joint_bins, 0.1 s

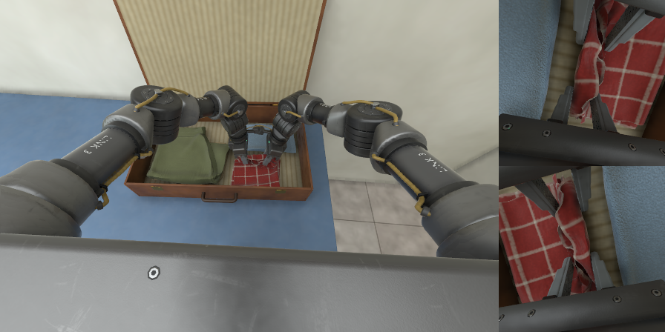R joints 68 2 -102 46 -59 8 44, 566 -41 39, -10 28 -96, 100 2 -10, 29. L joints 71 -1 -109 45 -59 9 51, 565 43 41, -9 -17 -98, -100 -2 10, 29. Torso joints 835. Base. Head 3 60. Camera 117 4 754, 50 3 -87, 5 -100 0

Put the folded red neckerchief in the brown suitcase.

128 129 128 129 130 126 128 91 128 129 128 129 130 126 128 90 128 128 128 128 128 128
